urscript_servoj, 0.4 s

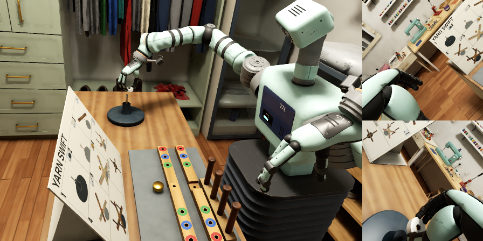R joints 86 94 -78 99 116 -54 16, 546 -370 149, -1 0 -100, 92 38 -1, 24, tips 13 18 105, 17 54 105, 3 56 105. L joints 71 126 -33 107 144 -92 44, 381 431 371, 0 0 -100, -100 0 0, 81, tips 13 10 103, 18 -89 104, 3 -90 105. Torso joints 220. Base. Camera 647 684 626, -27 -83 -50, -96 24 13
servoj([1.4976, 1.6334, -1.3584, 1.7267, 2.0238, -0.9472, 0.2867]) # right
rq_move(179) # right
set_thumb([0.013, 0.018, 0.105]) # right
set_index([0.017, 0.054, 0.105]) # right
set_middle([0.003, 0.056, 0.105]) # right
servoj([1.2393, 2.1949, -0.5726, 1.8704, 2.5071, -1.6004, 0.7669]) # left
rq_move(0) # left
set_thumb([0.013, 0.010, 0.103]) # left
set_index([0.018, -0.089, 0.104]) # left
set_middle([0.003, -0.090, 0.105]) # left
set_torso([0.220])
set_base([0.000, 0.000, 0.0000])

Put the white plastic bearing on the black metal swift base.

servoj([1.4959, 1.6276, -1.3602, 1.6966, 2.0006, -0.9467, 0.3074]) # right
rq_move(226) # right
set_thumb([0.013, 0.024, 0.104]) # right
set_index([0.017, 0.051, 0.105]) # right
set_middle([0.004, 0.055, 0.105]) # right
set_base([0.000, 0.000, 0.0001])
